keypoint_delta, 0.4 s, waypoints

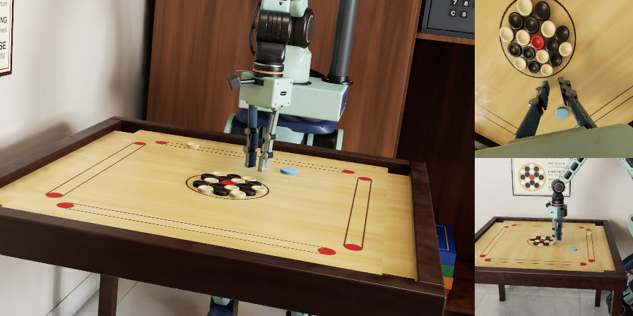R 85 385 1504, 0 100 0, -72 0 69, 25. Base. Camera 428, 3 25 97, 99 -11 0

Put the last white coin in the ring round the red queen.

R416475618495500471509500530 B500500500
